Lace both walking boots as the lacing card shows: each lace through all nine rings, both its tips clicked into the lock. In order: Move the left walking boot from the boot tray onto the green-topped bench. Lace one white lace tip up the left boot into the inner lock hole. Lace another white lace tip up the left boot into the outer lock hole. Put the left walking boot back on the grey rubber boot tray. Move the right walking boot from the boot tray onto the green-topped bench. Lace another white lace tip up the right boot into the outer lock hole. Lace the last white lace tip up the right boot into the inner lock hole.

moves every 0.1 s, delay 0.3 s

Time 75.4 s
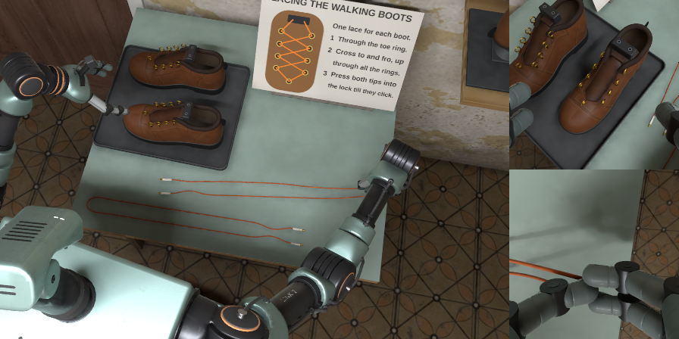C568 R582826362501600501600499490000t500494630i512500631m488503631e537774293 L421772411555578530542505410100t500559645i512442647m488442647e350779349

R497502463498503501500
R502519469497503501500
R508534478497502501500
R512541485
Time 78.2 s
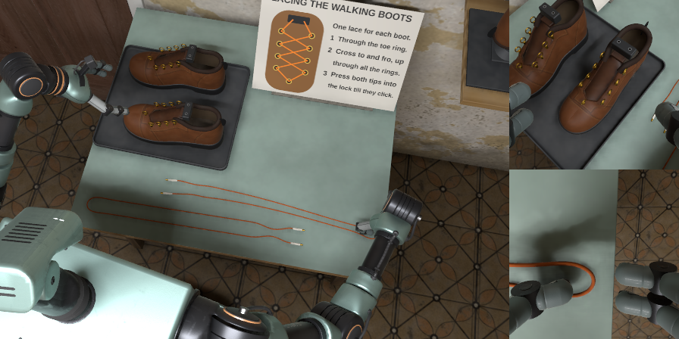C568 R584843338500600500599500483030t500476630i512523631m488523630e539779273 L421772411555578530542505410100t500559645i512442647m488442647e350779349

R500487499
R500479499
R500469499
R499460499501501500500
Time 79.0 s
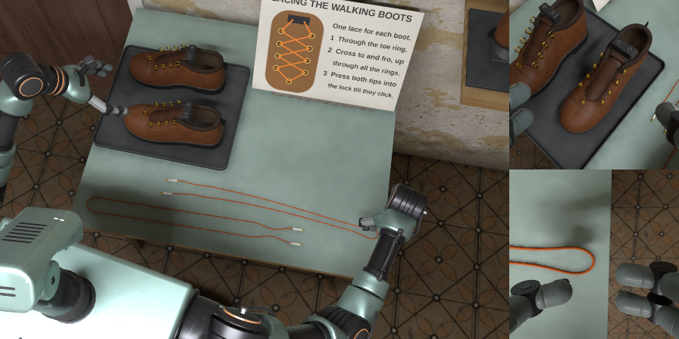C568 R584831339500600501598500483030t500476630i512523631m488523630e543776270 L421772411555578530542505410100t500559645i512442647m488442647e350779349

R500466499
R500480499501500500500
R500491499
R499497499
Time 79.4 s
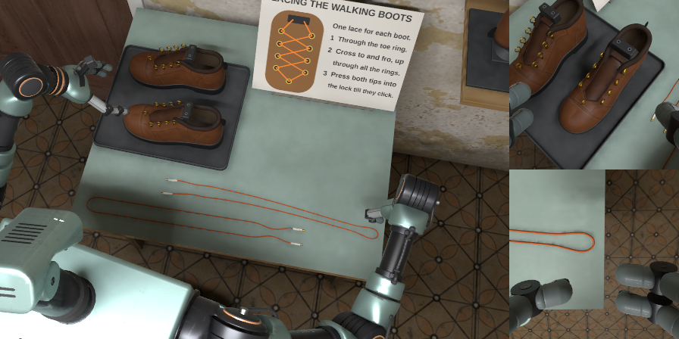C568 R584809338501600503599500483030t500476630i512523631m488523630e550768266 L421772411555578530542505410100t500559645i512442647m488442647e350779349

hold
hold
hold
hold
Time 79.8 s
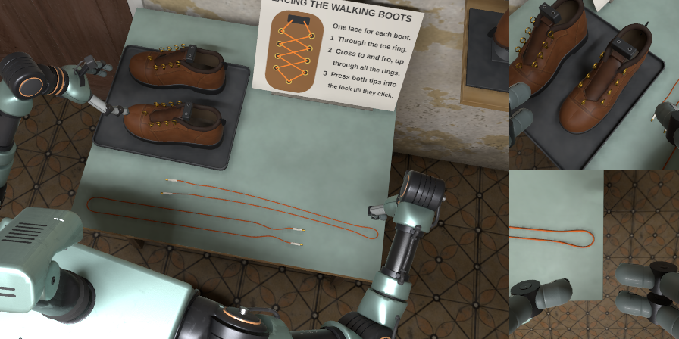C568 R584806338501600504598500483030t500476630i512523631m488523630e551768266 L421772411555578530542505410100t500559645i512442647m488442647e350779349

R499499500
hold
hold
hold
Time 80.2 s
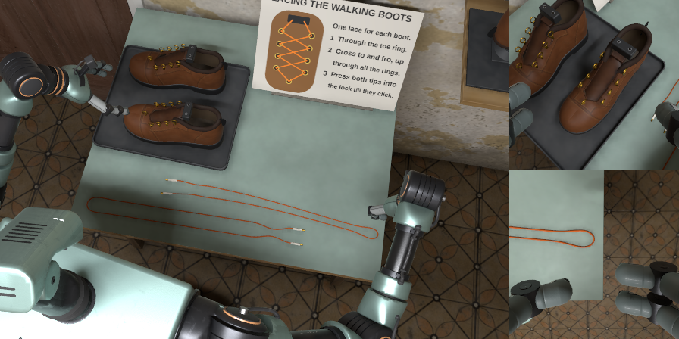C568 R584806338501600504598500483030t500476630i512523631m488523630e551768266 L421771411555578530542505410100t500559645i512442647m488442647e350779349

R495493506503497500500t500506499i500495500m500495500 L500489500502501499500
R490485514506493500500 L500476502503503498500
R482474525511487500500i500495500m500495500 L500459504506506497500
R474464535515481500500t500503500i500495500m500495500 L500444504508508496500
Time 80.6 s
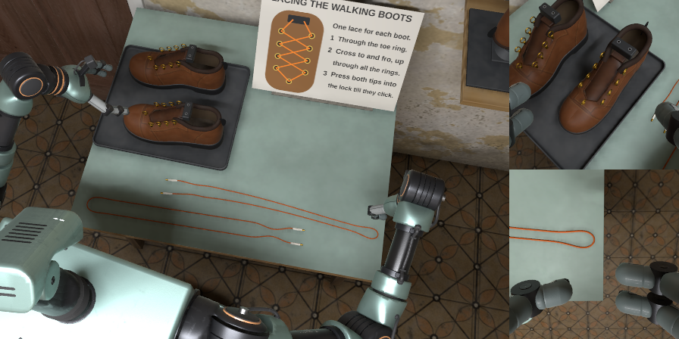C568 R584806339501600504599500483030t500476630i512523631m488523630e551768266 L421771411555578530542505410100t500559645i512442647m488442647e350778350

R469458539517479500500 L499435501510509495500
R467454538518477499500t500502500 L497434498510509495500
R466451535519477498500t500500499 L497445495508507496500
R465449531519477497500t500502499i500497499m500497499 L497459494506505497500
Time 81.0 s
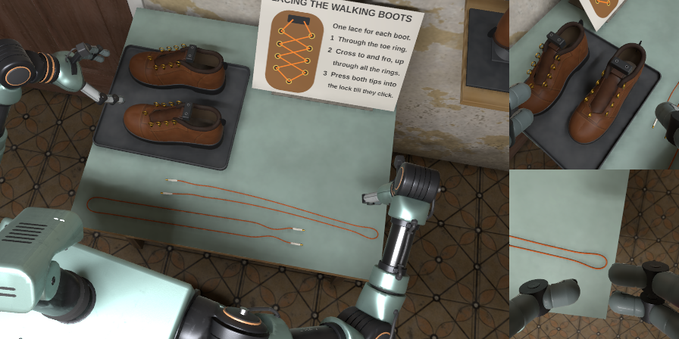C568 R576794352499598521600500504018t500482629i512517631m488517631e551767271 L422752413561573532534511407100t500559645i512442647m488442647e346767360

R463448527519477497500t500499500i500499500m500499500 L498476496504503498500
R461446524520477496500t500502499i500498499m500498499 L499490498
R460445520520477495500t500501501i500501501m500501501 L500498499
R459444516520477494500 L500499499
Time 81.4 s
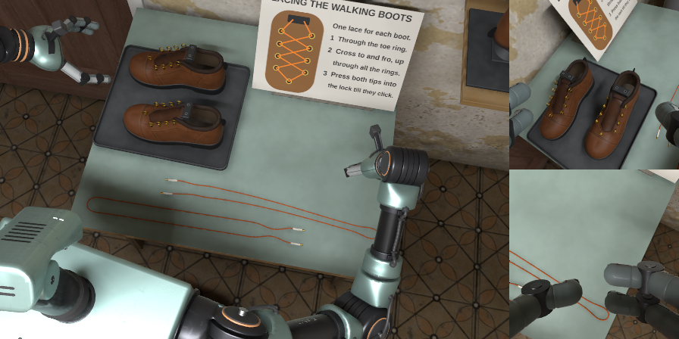C568 R564777366493591542594492532015t500483629i512515630m488515630e550767277 L421733412567566533527519406100t500559645i512442647m488442647e344759366

R458444510521477493500t500500501
R459446506520478492500i500501500m500501500
R463452502518480492500
R470461500515484494500
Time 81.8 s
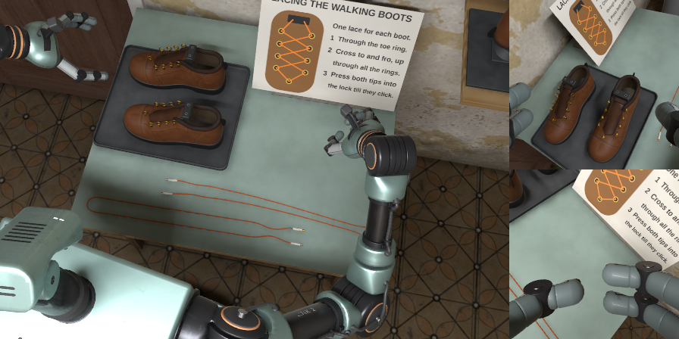C568 R548754376484577561578472556013t500484629i512514631m488514631e550765284 L421731411568565533526520406100t500559645i512442647m488442647e343757367

R480475499510490497500
R491487499505495499500
R497495499
hold
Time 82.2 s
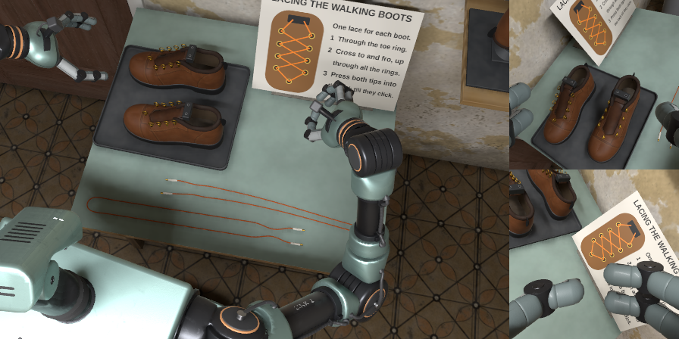C568 R533734379473563573555448565014t500484630i512515631m488515631e549762291 L421731411568565533526520406100t500559645i512442647m488442647e343757367

hold
hold
B498497496
B494489484
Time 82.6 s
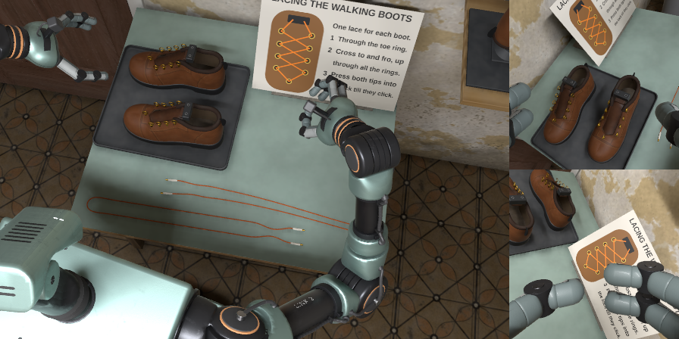C568 R530730379471560574552444565014t500484630i512515631m488515631e549762292 L421731411568565533526520406100t500559645i512442647m488442647e343757367

B487477466
B480465450
B474457438
B472453432
